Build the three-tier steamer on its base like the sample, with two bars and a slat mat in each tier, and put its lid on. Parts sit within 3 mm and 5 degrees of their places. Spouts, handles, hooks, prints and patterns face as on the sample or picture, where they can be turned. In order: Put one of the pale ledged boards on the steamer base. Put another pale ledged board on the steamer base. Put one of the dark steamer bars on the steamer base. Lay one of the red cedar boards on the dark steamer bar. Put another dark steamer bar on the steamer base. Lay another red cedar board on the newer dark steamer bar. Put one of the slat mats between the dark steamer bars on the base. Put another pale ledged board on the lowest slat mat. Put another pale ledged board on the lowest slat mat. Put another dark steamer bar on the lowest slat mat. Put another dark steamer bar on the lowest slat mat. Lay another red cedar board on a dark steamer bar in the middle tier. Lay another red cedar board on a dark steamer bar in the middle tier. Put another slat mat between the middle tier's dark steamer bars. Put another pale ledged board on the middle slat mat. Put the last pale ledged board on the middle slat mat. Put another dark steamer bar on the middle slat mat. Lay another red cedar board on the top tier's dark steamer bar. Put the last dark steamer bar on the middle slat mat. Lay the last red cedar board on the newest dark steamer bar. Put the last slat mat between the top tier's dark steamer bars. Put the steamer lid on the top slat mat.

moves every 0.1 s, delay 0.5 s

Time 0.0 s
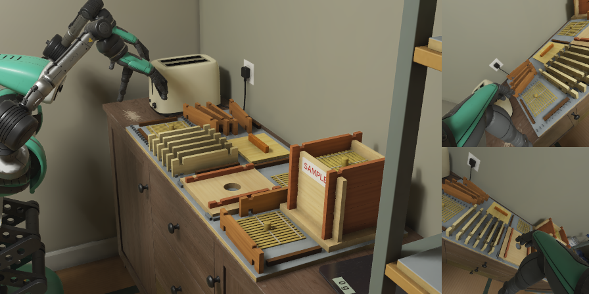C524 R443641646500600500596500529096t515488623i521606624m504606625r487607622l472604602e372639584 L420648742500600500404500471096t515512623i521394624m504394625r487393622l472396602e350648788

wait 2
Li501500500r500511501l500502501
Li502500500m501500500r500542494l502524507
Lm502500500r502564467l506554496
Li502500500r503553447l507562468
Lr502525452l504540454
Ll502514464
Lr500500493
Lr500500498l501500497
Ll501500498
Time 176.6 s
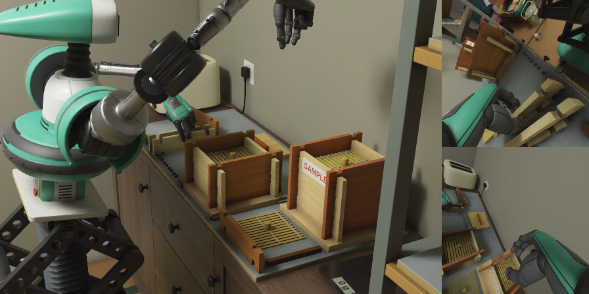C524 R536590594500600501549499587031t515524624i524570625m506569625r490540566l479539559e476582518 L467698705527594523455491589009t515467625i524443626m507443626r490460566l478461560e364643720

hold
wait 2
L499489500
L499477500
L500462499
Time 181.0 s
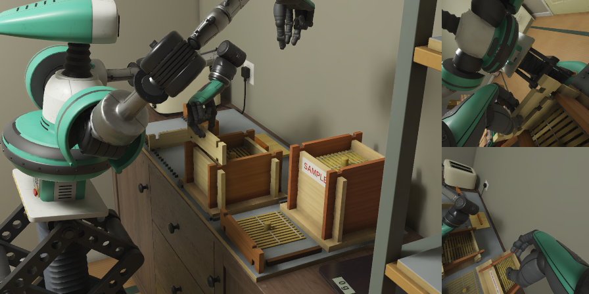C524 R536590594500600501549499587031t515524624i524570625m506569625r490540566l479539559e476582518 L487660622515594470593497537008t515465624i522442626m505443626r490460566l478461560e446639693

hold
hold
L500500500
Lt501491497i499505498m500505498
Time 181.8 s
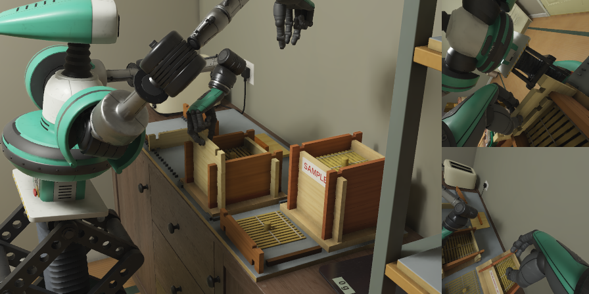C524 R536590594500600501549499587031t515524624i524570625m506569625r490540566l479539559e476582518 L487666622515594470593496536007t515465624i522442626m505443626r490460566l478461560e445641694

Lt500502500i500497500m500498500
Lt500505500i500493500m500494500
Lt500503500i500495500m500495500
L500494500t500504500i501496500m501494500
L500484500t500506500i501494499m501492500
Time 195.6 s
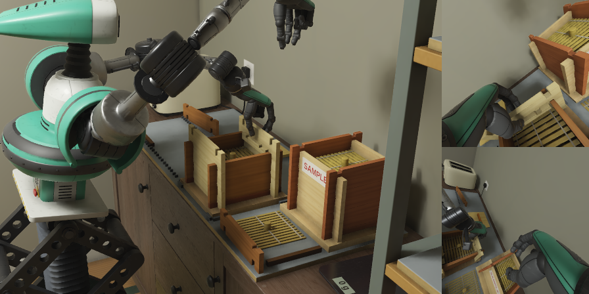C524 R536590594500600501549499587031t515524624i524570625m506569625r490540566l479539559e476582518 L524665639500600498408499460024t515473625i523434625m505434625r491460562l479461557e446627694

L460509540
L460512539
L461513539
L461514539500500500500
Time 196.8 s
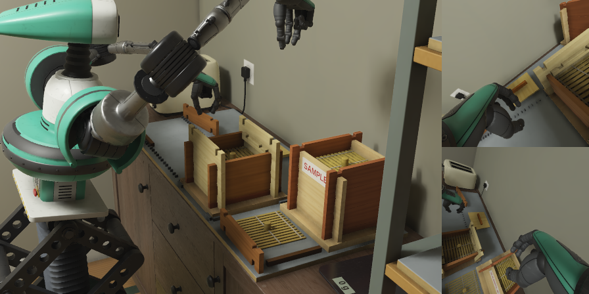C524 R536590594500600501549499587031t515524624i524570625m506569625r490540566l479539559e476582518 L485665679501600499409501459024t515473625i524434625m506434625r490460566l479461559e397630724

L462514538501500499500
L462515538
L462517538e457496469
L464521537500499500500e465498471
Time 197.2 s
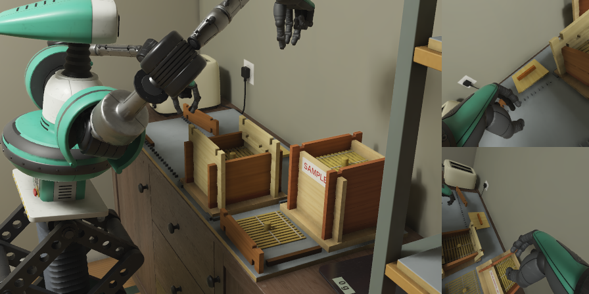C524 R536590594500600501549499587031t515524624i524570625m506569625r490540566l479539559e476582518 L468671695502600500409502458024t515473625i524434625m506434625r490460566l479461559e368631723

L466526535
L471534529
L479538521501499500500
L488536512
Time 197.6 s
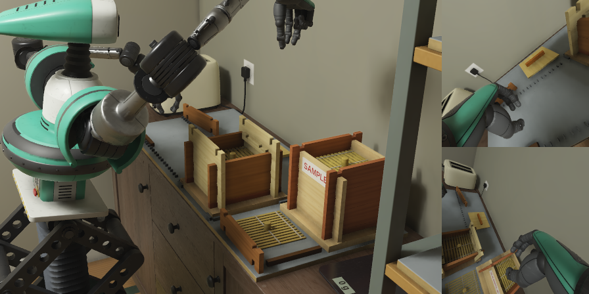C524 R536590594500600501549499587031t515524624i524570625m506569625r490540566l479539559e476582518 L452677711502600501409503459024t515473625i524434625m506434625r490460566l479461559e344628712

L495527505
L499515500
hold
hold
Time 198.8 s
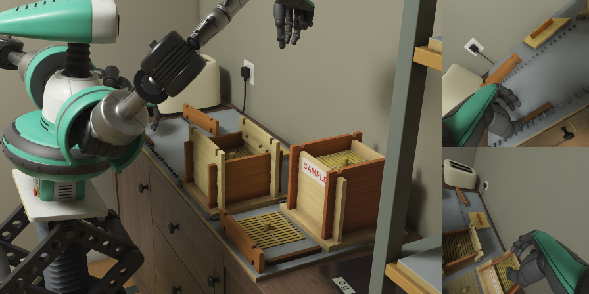C524 R536590594500600501549499587031t515524624i524570625m506569625r490540566l479539559e476582518 L435700728503600502410503457024t515473625i524434625m506434625r490460566l479461559e332627701

L503501501
L508500504
L512500506
L514501507
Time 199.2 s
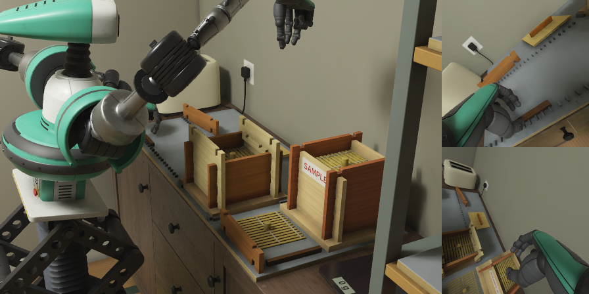C524 R536590594500600501549499587031t515524624i524570625m506569625r490540566l479539559e476582518 L435703728503600502410504457024t515473625i524434625m506434625r490460566l479461559e333627702

L514500507t501499499
L514500507
L513500506t501498499
L511500505
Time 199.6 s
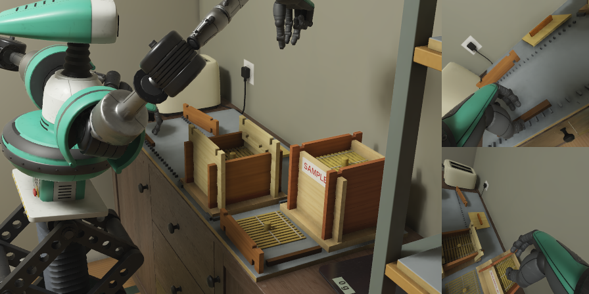C524 R536590594500600501549499587031t515524624i524570625m506569625r490540566l479539559e476582518 L436704729503600502410504457025t515474625i524434625m506434625r490460566l479461559e334628703

L507499504t500499500
L502499501
L499496500t500499501
L498492499t500500501
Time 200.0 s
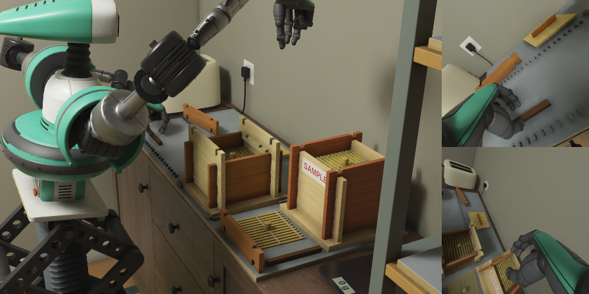C524 R536590594500600501549499587031t515524624i524570625m506569625r490540566l479539559e476582518 L442704732503600502410504457024t515473624i524434625m506434625r490460566l479461559e339629708

L498490499500501501500
L497491498499501502500t500501500
L496497497499500502500
L496503498499500502500
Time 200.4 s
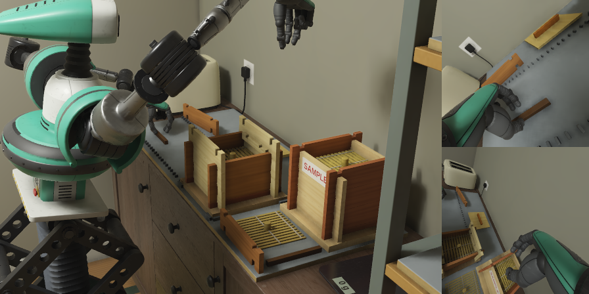C524 R536590594500600501549499587031t515524624i524570625m506569625r490540566l479539559e476582518 L445704733503600502410504457023t515472624i524434625m506434625r490460566l479461559e342630710

L497504499
L498502499
hold
L500500500
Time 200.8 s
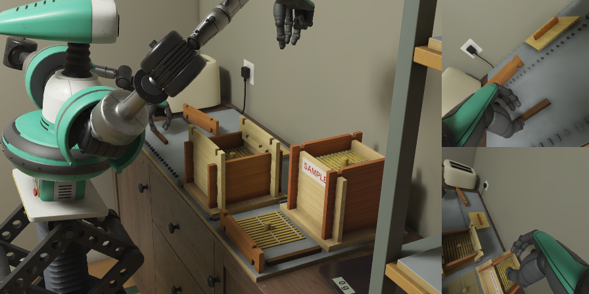C524 R536590594500600501549499587031t515524624i524570625m506569625r490540566l479539559e476582518 L444701733502600501409502458023t515472625i524434625m506434625r490460566l479461559e341629709

hold
L501503500500499500500
L502508500499499501500
L502510500499499501500
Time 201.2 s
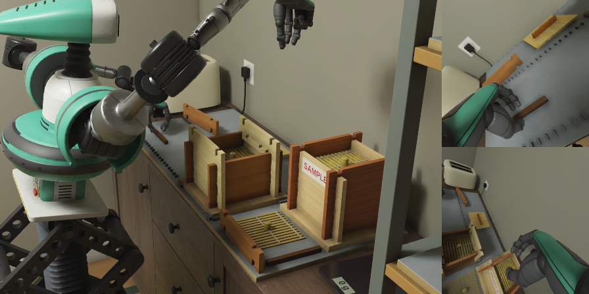C524 R536590594500600501549499587031t515524624i524570625m506569625r490540566l479539559e476582518 L443702732500600500409500458024t515473624i524434625m506434625r490460566l479461559e340629709

L501510501
L500506500
L500502500
hold
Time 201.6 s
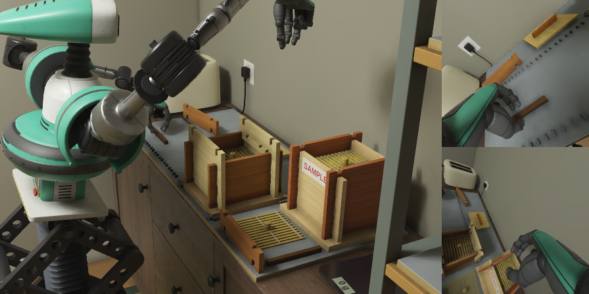C524 R536590594500600501549499587031t515524624i524570625m506569625r490540566l479539559e476582518 L443703732500600500410500457024t515473624i524434625m506434625r490460566l479461559e341629709

L500500500
Lt500499500i500501500m500501500
Lt500495500i500505500m500505500
L500500500
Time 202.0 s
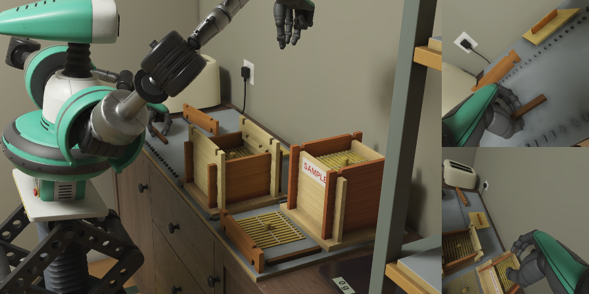C524 R536590594500600501549499587031t515524624i524570625m506569625r490540566l479539559e476582518 L444706732499600499410499457024t515473624i524434625m506434625r490460566l479461559e342629711

Lt500495500i500505500m501505500
Lt500495500i500505500m501505500
L500500500t500496500i500505500m500505500
Lt500496500i500506500m500505500
Lt500498499i499501499m500501499
Lt500493497i499503498m500503498r500499499l500500499
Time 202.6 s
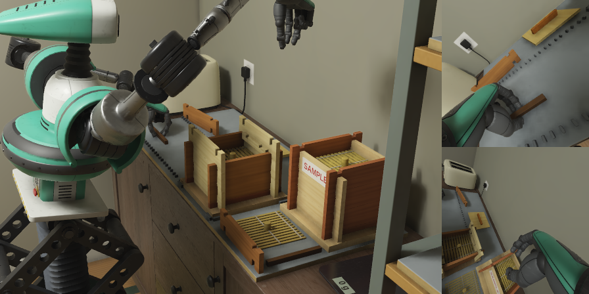C524 R536590594500600501549499587031t515524624i524570625m506569625r490540566l479539559e476582518 L444707732500600499410499457016t515469624i524438625m506438625r490460566l479461559e343629711

Lt499495499i499501499m499502499r500500497l500500497
Lt501486495i498506498m499506497
hold
Lm499506497
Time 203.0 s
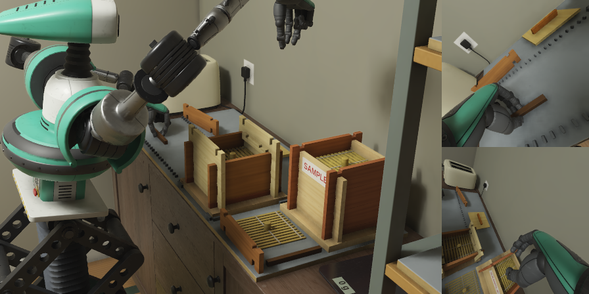C524 R536590594500600501549499587031t515524624i524570625m506569625r490540566l479539559e476582518 L444707732500600500410499457009t515466625i524443626m506442626r490460566l479461559e343629711

Lt501488496
hold
hold
hold
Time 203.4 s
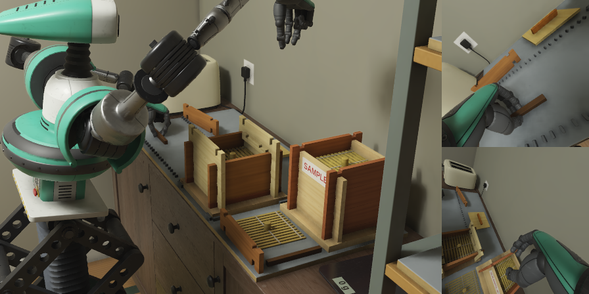C524 R536590594500600501549499587031t515524624i524570625m506569625r490540566l479539559e476582518 L444707732499600499410499457008t515465624i523442625m506442625r490460563l478461557e343629711

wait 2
L500491500
L500480499e493503495
L500466498e491501493
L501456497500502500500e493498494
L505451492500507500500e494499496
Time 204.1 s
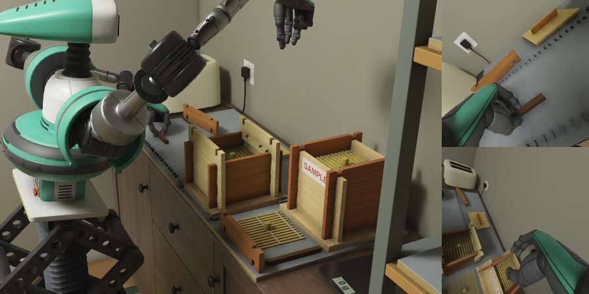C524 R536590594500600501549499587031t515524624i524570625m506569625r490540566l479539559e476582518 L444707732500600499410499457008t515465624i523442625m505442625r490461563l478461557e343629711

L509451485500513500500
L514455477500515500500
L519460471500516500500
L522467465500515500500
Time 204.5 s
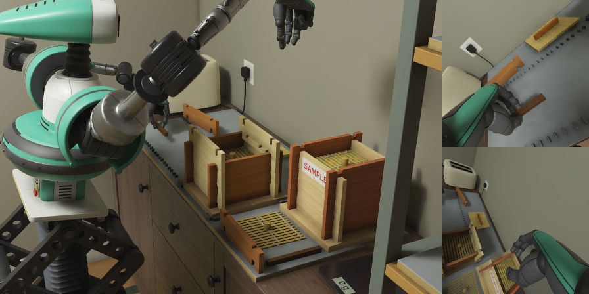C524 R536590594500600501549499587031t515524624i524570625m506569625r490540566l479539559e476582518 L444697732500600500410500457008t515465624i523442625m505442625r490461563l478461557e340630709

L524472461500515500500
L526478459499515500500
L527482458499515500500
L527486456500515500500
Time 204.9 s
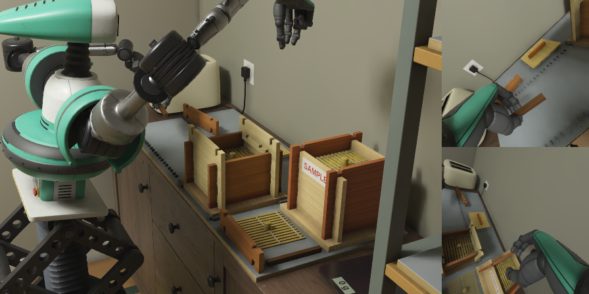C524 R536590594500600501549499587031t515524624i524570625m506569625r490540566l479539559e476582518 L448677725500600500404500473008t515465624i523442625m505442625r490461563l478461557e340629709

L527488455500515500500
L528489455500515500500
L528488456500515500500
L528488456500515500500e547496510
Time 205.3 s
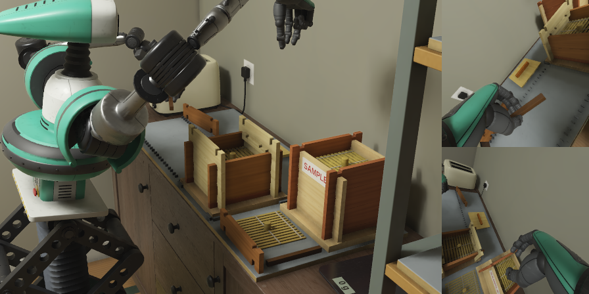C524 R536590594500600501549499587031t515524624i524570625m506569625r490540566l479539559e476582518 L459666708500600500400500495008t515465624i523442625m505442625r490461563l478461557e349629715

L528488456499515499500e549494505
L527488456500515499500e551494501
L527488456500515499500e550495498
L527489455500515500500e553493493
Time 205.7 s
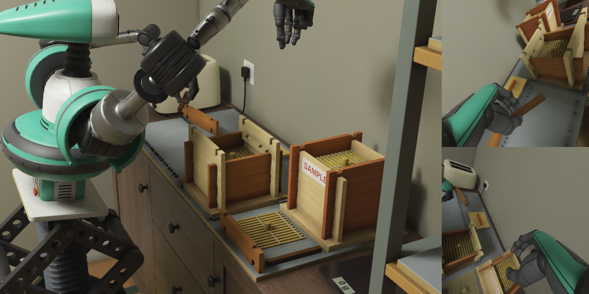C524 R536590594500600501549499587031t515524624i524570625m506569625r490540566l479539559e476582518 L470661690499600501401499517008t515464624i523442625m505442625r490461563l478461557e367629722

L528490455499515500500e552493489
L528492455499515499500
L528494456499515499500
L526501458500514499500
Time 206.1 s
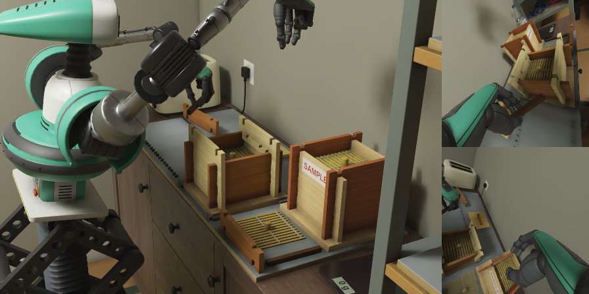C524 R536590594500600501549499587031t515524624i524570625m506569625r490540566l479539559e476582518 L482656671500600501408499538008t515464624i523442625m505442625r490461563l478461557e388627725

L522508463500513499500
L514514477500509499500
R499499500 L505516491499505500500e506505497
L500510499
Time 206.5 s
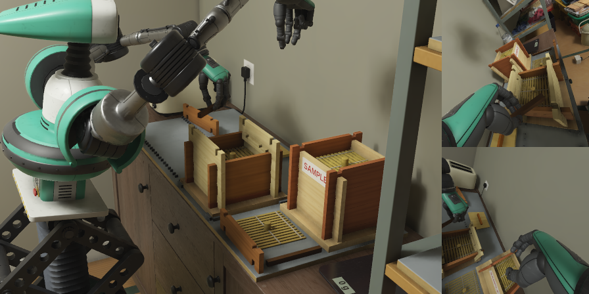C524 R536590594500600501549499587031t515524624i524570625m506569625r490540566l479539559e476582518 L494652652500600500418500558008t515464624i523442625m505442625r490461563l478461557e410625721

hold
L500500501500500499500
L500500500
hold
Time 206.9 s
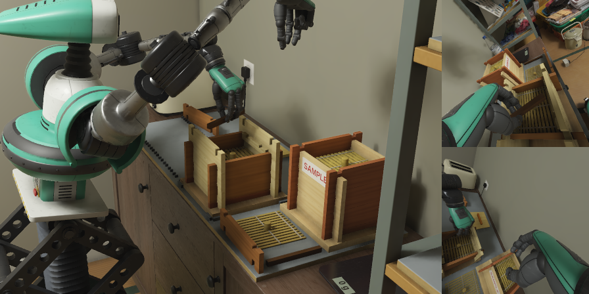C524 R537590594500600501549499587031t515524624i524570625m506569625r490540566l479539559e476582518 L502656639500600501429499570008t515464624i523442625m505442625r490461563l478461557e426626713

L499503500498501499500
L499507501496502499500
L499510501496505500500
L500510501498509500500
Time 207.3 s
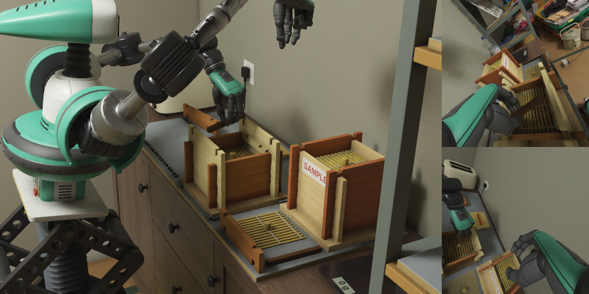C524 R536589594500600501549499587031t515524624i524570625m506569625r490540566l479539559e476582518 L502658640501600500429500571008t515464624i523442625m505442625r490461563l478461557e425627713

L501511500500513500500
L500512500500516500500
L500511500500517500500
L500510500500517500500
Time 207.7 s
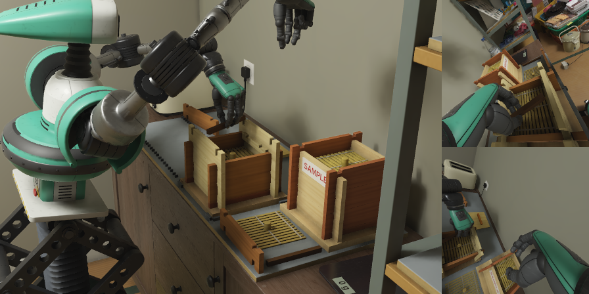C524 R536590594500600501549499587031t515524624i524570625m506569625r490540566l479539559e476582518 L502660639501600497431503572008t515464624i523442625m505442625r490461563l478461557e424629714

L500510500500513500500
L499510499500508500500
L499508500
L500507500
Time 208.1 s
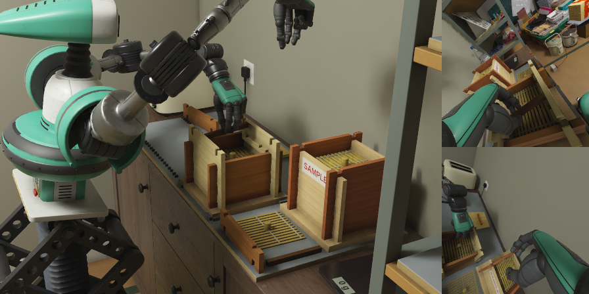C524 R536590594500600501549499587031t515524624i524570625m506569625r490540566l479539559e476582518 L502665640500600496447504584008t515464624i523442625m505442625r490461563l478461557e425633714

L500506500
L500505500
L500503500
hold
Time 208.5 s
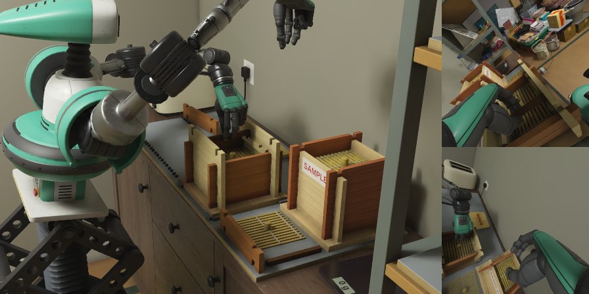C524 R536590594500600501549499587031t515524624i524570625m506569625r490540566l479539559e476582518 L502669639500600496461504592008t515464624i523442625m505442625r490461563l478461557e428637712

hold
Lt501494498i500503499m500503499
L500500500t501500500i500501500m500501500
Lt500501500i500499500m500499500
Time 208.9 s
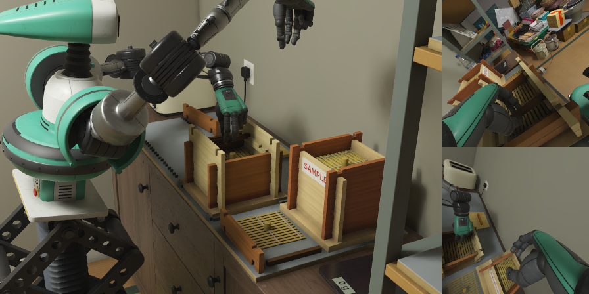C524 R536590594500600501549499587031t515524624i524570625m506569625r490540566l479539559e476582518 L502672639500600496461504592008t515464624i523442625m505442625r490461563l478461557e428638712

Lt500501500i500498500m500498500
Lt500502500i500497500m500497500
Lt500503500i500497500m500497500
L500499500i500497500m500497500r500500501l500500501
L500493500t500506500i500495500m501494500r500500502l500500502
L499484500t500508500i501492500m501491500e501490500
L498479508500497500500
L495480521500492500500r500499501l501500501
L493489533501486500500
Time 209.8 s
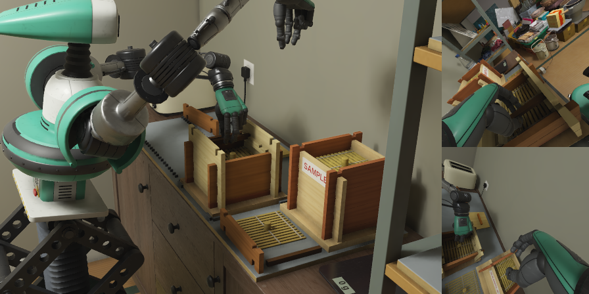C524 R536590594500600501549499587031t515524624i524570625m506569625r490540566l479539559e476582518 L502672639500600496461504592014t515468624i523439626m505439625r490461563l478461557e428638712

L492499540501483500500
L491507543500481500500
L491509544500481500500e464499515
L492509544501481501500e464497513
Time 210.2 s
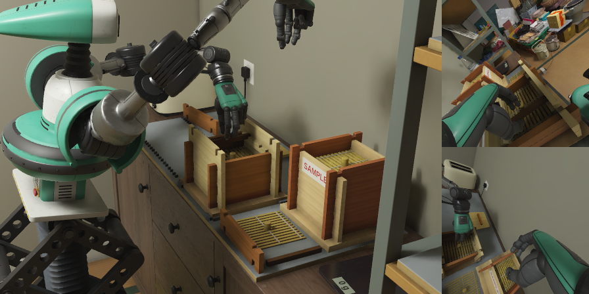C524 R536589594500600501549499587031t515524624i524570625m506569625r490540566l479539559e476582518 L502666640500600496460504591029t515475624i523431626m506431625r490461565l478461558e427635712

L492509543501481501500e466498510
L491509543501481500500
L491509544501482500500
L492509544500481500500
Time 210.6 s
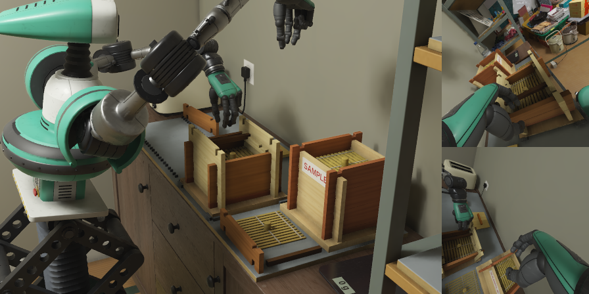C524 R536590594500600501549499587031t515524624i524570625m506569625r490540566l479539559e476582518 L499664654501600497443503582032t515477624i524430626m506429625r490460566l479461559e414634719

L492509543500481500500
L491509543501481501500
L492509544501481501500
L492509544501481500500
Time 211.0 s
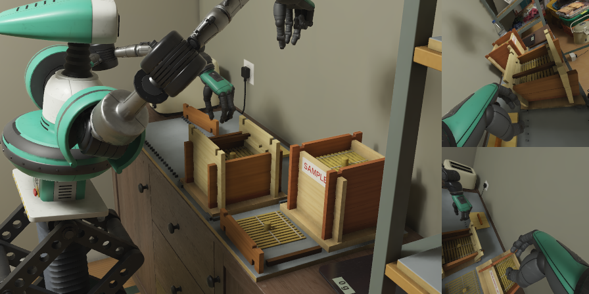C524 R536589594500600501549499587031t515524624i524570625m506569625r490540566l479539559e476582518 L495669675501600498420503560032t515477624i524430626m506429625r490460566l479461559e400634724

L491509544501481500500
L491509544501481501500
L492509544501481501500
L492509543500482500500
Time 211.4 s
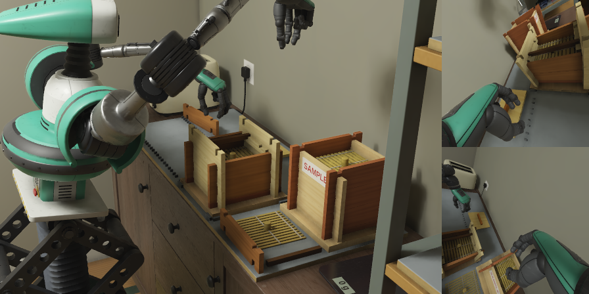C524 R536590594500600501549499587031t515524624i524570625m506569625r490540566l479539559e476582518 L491673693502600498407502536032t515477624i524430626m506429625r490460566l479461559e388634725

L492509543500482500500
L492509544501481501500
L492509544501481501500e496497500
L491509544501481500500
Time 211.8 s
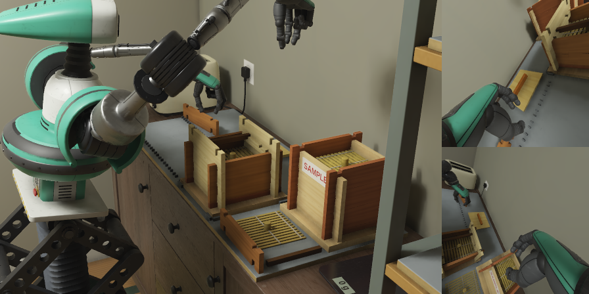C524 R536590594500600501549499587031t515524624i524570625m506569625r490540566l479539559e476582518 L488676709502600499401502512032t515477624i524430626m506429625r490460566l479461559e380634725

L491508544501481500500
L492510542500481501500
L493511539500482501500
L495513528501487500500
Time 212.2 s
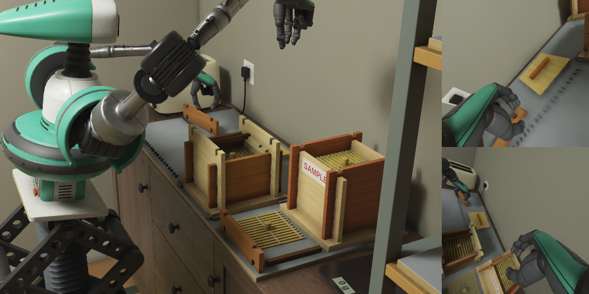C524 R536590594500600501549499587031t515524624i524570625m506569625r490540566l479539559e476582518 L484681730501600500402501482032t515477624i524430626m506429625r490460566l479461559e376635724

L497515515501492500500
L499512505
L500506500
L500501499
